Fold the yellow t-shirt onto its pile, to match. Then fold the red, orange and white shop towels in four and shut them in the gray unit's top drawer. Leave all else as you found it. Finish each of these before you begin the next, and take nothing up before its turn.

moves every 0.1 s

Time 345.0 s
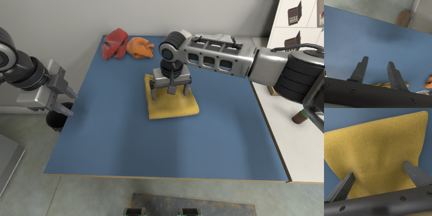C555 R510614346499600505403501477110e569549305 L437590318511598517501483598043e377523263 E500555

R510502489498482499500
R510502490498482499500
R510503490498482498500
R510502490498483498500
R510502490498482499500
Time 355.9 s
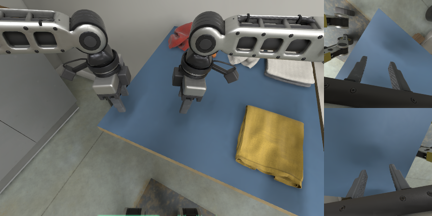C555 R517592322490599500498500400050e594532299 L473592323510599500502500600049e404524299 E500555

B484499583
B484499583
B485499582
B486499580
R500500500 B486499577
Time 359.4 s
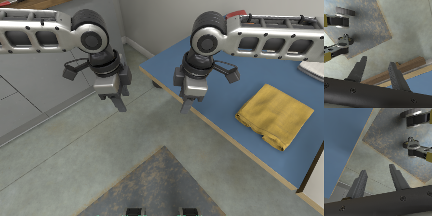C555 R518592322490599500498500400050e590532304 L474592323510599500502500600049e401524294 E500555

R500500500 B490501424
L501500500 B489501420
L501500500500501500500 B489501418
B489501417
B489501418
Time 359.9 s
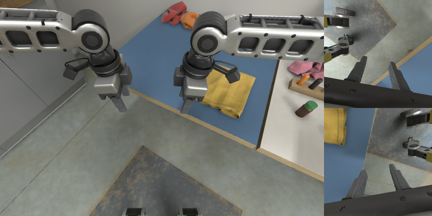C555 R518592322489599500498500400050e590532304 L474592323510599500503500600049e401524294 E500555

B489501419
B489500421
B490500425
B491501430
B491501435
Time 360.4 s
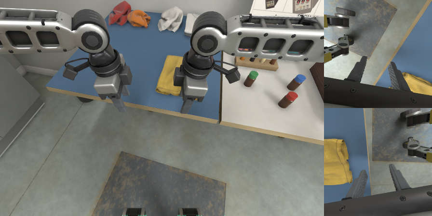C555 R518592322489599500498500400050e590532303 L474592323510599499503500600049e401524294 E500555

L499500500 B492500441
B493500449
B494500457
R499500500 L499500500 B495500466
R499500500 B497500475
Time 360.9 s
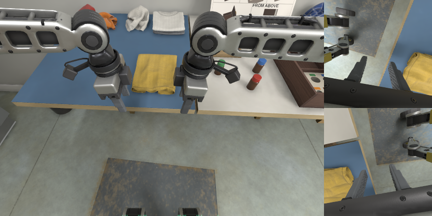C555 R517592322489599500498500400050e592532302 L474592323510599500503500600049e402524295 E500555

L499500500 B498500484
R499500501 L498500500500499500500 B500500493
R499500500 L499500500 B506500499
B517500501
B529500501
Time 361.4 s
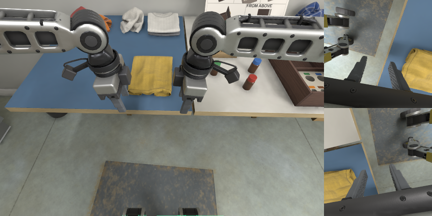C555 R517592322490599501498501400050e592532300 L474592323510599500502500600049e402524295 E500555

B540500500
B550500500
B558500500
B563500500
B566500500
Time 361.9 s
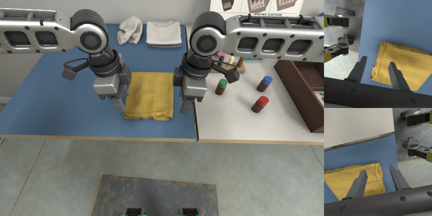C555 R517592322490599500498500400050e592532297 L474592323510599500502500600049e402524292 E500555

B567500500
B565500500
B561500500
B554500500
B546500500
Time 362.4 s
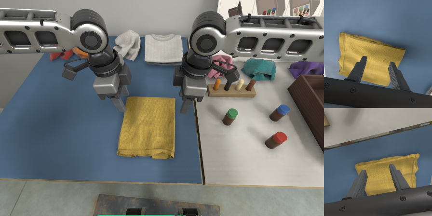C555 R517592321490599500498500400050e592532298 L474592323510599499502500600049e402524293 E500555

B537500500
B526500500
B514500500
hold
hold
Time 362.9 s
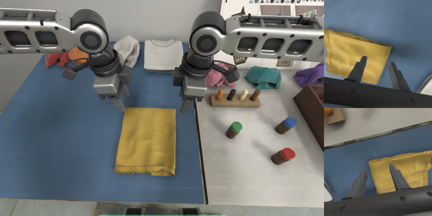C555 R517592322490599500498500400050e592532301 L474592323510599500502500600049e402524296 E500555

hold
hold
hold
hold
R491513505495500500497 L502513505495500500497
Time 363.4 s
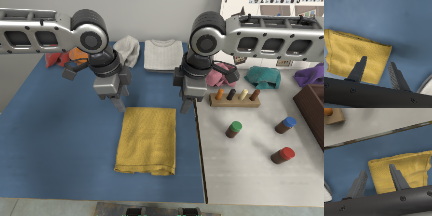C555 R517593322490599500498500400049e592532301 L474592323510599499502501600049e402524296 E500555

R483526510490500500494 L504527511490500500495
R479533513488499500500 L504535514488500500500
R481531512489499500500 L503532513490500500500
R487525506493500500500 L502525507494500500500
R495520502 L501520502
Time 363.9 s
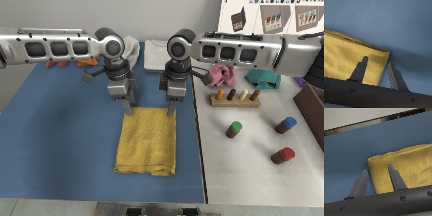C555 R508608327490598482499482402044e578541305 L475608328510598482502518598044e411533301 E500555

R499517500 L500517499
R500516499501500501497 L500516499500500500497
R500512499 L500513499
R501508500 L500508500
R500506500 L500506500
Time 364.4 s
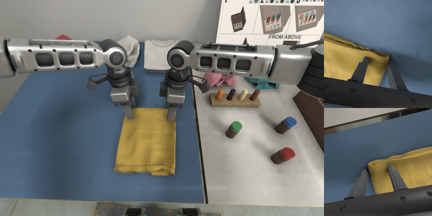C555 R508614327489598483499483402044e577545304 L475614328510598482502518598041e412537301 E500555

R500506500 L500506500e502500501
R500504500 L500504500
hold
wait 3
R500501499 L500501499
R500501498500500500495 L500501498500500500494
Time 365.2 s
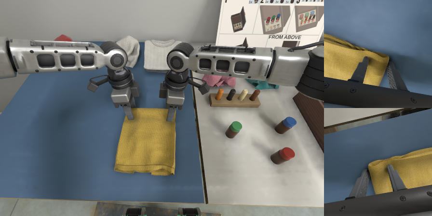C555 R508615326489598483499483402041e577546304 L475615328510598482502517598039e413537301 E500555

R500501497 L500502497
R500501497500500500489 L500502497500499500494
R500501497 L499501496
R501502497500500500493 L499501497500500500494
R501502497 L500502497
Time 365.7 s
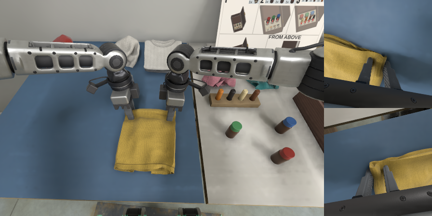C555 R508615325489598483499483402024e578546304 L475615326510598482501518598024e412537301 E500555

R500502497500500500494 L500502497500500500494
R500502497 L500502496
R500502496500500499493 L499502497500500500493
R500502496 L499502496
R500503496500500500494 L499503496500500500493
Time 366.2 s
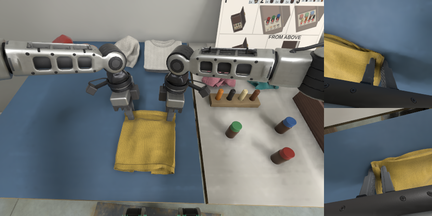C555 R508615324489598483499483401010e578546304 L476615325510598482501518598011e411537300 E500555

R501503496
L499504498
R501503498 L499504498
hold
R500503499499500499495 L499504498500500500495
